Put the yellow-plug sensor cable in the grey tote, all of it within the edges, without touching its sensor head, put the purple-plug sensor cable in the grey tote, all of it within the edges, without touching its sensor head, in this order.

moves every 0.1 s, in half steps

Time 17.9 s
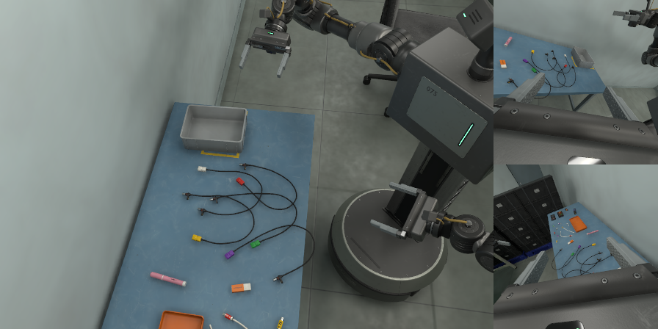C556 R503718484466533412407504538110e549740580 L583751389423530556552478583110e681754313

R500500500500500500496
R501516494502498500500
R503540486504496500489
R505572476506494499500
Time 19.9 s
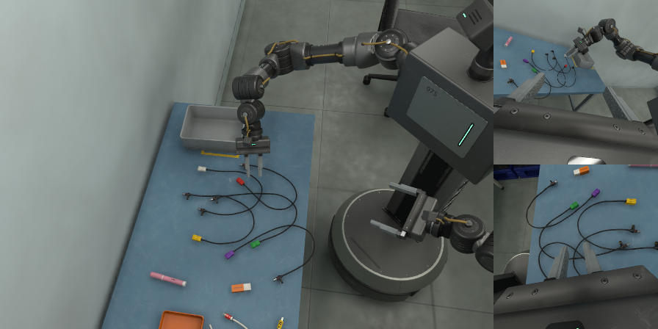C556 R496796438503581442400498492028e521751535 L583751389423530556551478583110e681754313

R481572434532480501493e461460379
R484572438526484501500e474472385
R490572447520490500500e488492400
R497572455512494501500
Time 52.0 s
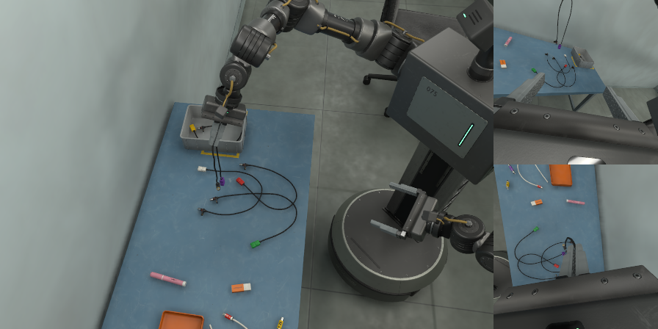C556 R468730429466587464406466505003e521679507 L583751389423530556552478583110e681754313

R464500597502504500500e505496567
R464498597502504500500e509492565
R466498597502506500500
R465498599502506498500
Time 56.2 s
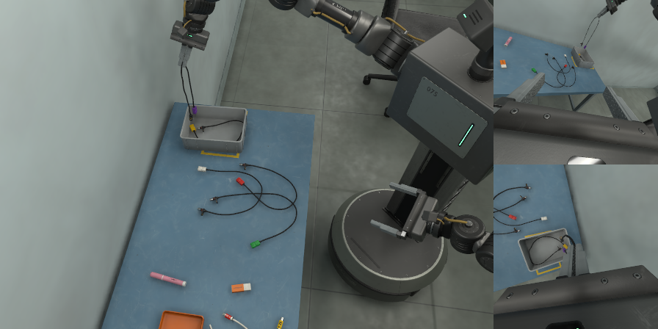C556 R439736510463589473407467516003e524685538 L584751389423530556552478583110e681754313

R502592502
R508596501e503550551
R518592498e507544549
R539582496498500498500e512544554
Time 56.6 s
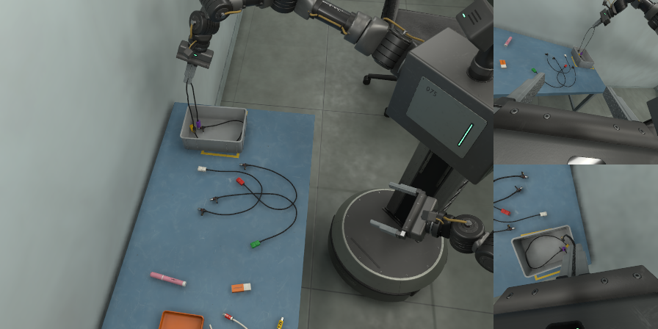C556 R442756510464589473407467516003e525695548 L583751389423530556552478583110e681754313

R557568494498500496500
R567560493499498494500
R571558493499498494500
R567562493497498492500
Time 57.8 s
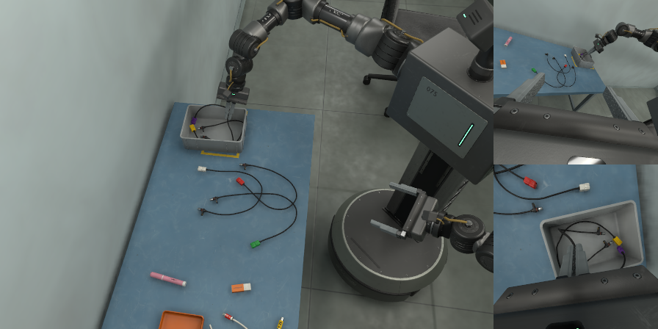C556 R473800507476592470403480515003e533716567 L583751389423530556552478583110e681754313

R510578499498500498500
R506572501498500496500
R504566500
R500556500498498498500
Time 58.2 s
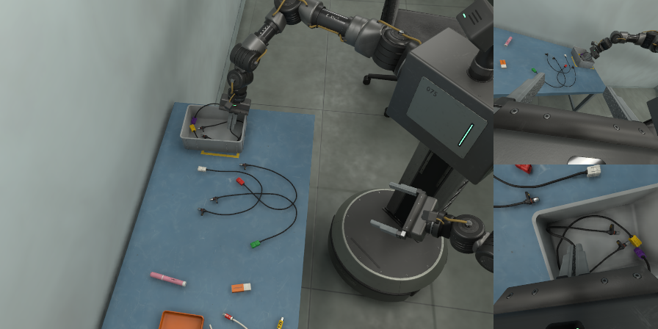C556 R474815506478593470403482515003e531719564 L583751389423530556552478583110e681754313

R498548500e491526487
R498528502
hold
R500498500
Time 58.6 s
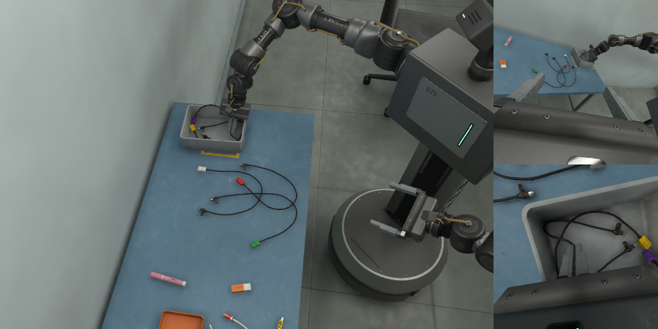C556 R474820507479593469403482514003e530723562 L583750389423530556552478583110e681754313

hold
hold
hold
R500500500
R501502494500496496500
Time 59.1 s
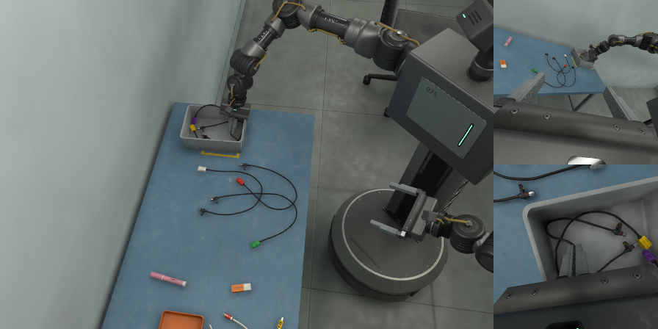C556 R474820507479593469403482514003e530723562 L583751389423530556552478583110e681754313

R504506482501486488500
R505510474502476484500
R503512472502472482500
R505512474502474482500
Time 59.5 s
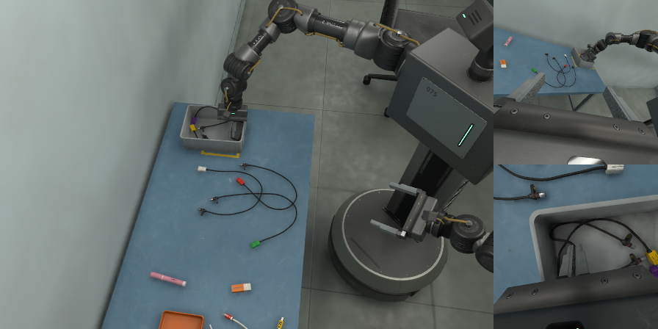C556 R474821502492594468400492500003e524723554 L583751389423530556551478583110e681754313

R505510474502476482500
R504508480501480486500
hold
hold
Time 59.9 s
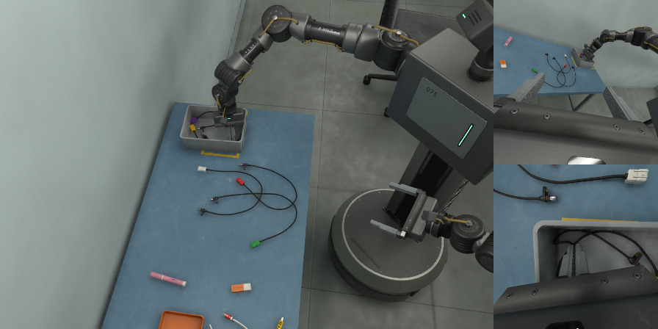C556 R475823498506595468401502487003e520723545 L583751389423530556551478583110e681754313

hold
hold
hold
R500500498500500500519
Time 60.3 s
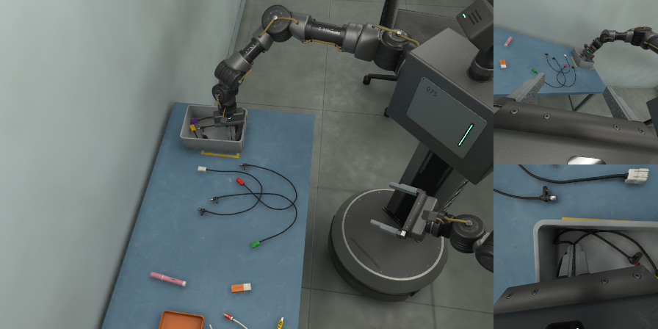C556 R475823499506595468401501487003e520723545 L583750389423530556552478583110e681754313

hold
hold
hold
R500488502
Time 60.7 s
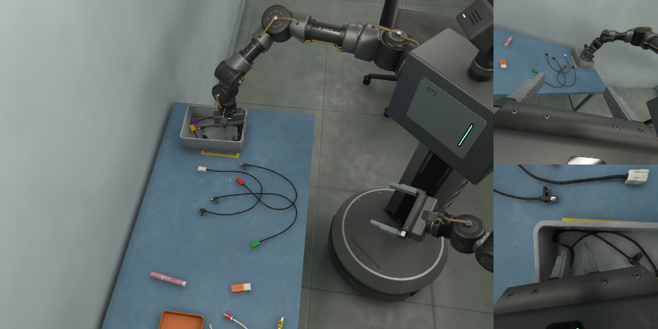C556 R475823498506595468401501487022e520723545 L583751389423530556552478583110e681754313

R500466502
R500436504e510476521
R502412504e513470526
R497398510500502500508
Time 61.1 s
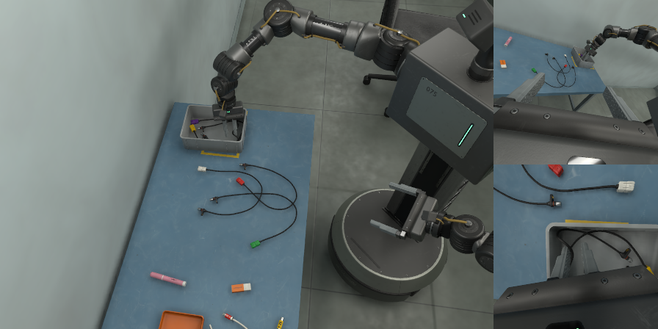C556 R475812499505595468401501487022e521719549 L583751389423530556552478583110e681754313

R491396513500506502500
R482398522497512506524
R472402533497518510500
R465410545497524512531
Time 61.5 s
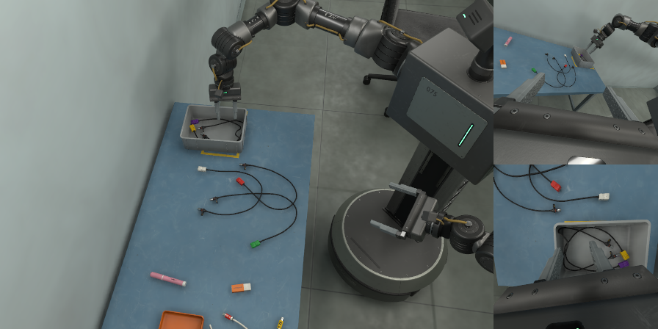C556 R471791504498594466400497495050e526712556 L583751389423530556552478583110e681754313

R458420550495528513500
R457428550494532515535
R457434550494532515500
R461442544497528514521
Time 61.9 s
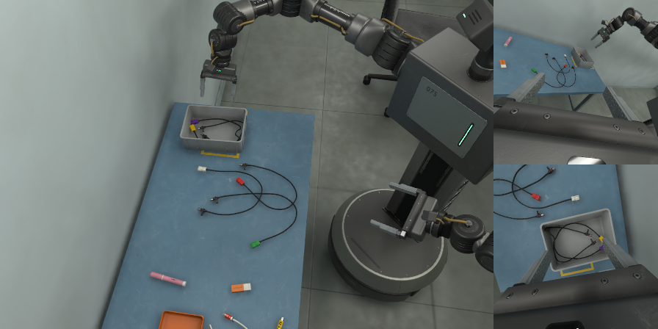C556 R463775514481592465402487516099e531711564 L583751389423530556552478583110e681754313

R470454535497520512500
R482472520499512508500
R491488511500506504500
hold
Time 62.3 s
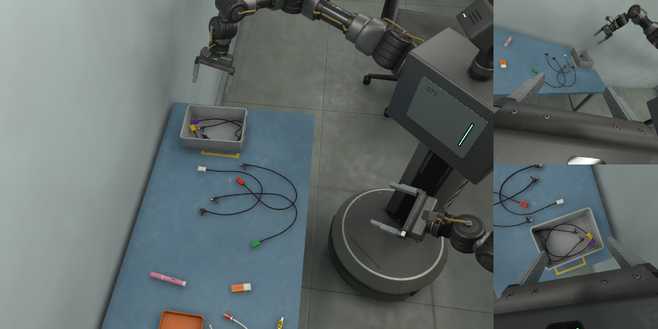C556 R459769519473590466405481527110e533710566 L583751389423530556552478583110e681754313

hold
hold
hold
hold
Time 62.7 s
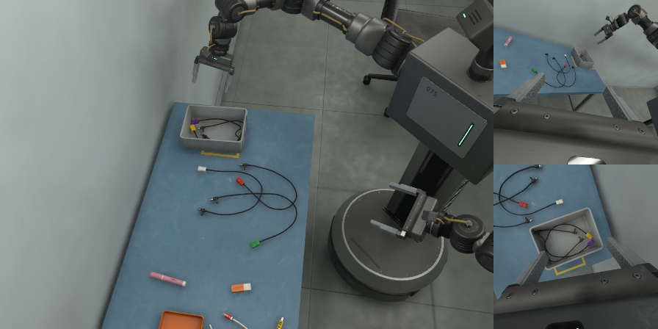C556 R458769519472590466405481527110e533710566 L583751389423530556552478583110e681754313

hold
hold
hold
hold
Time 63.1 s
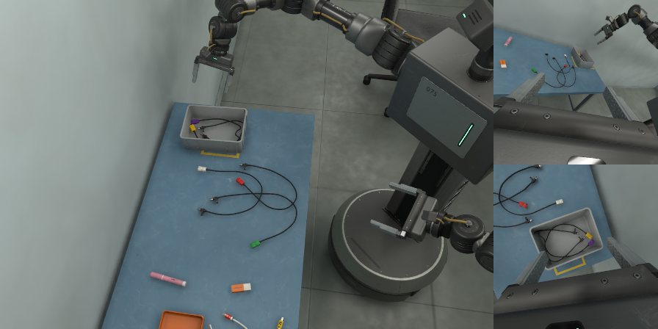C556 R458769519472590466405481527110e533710566 L583751389423530556552478583110e681754313

done
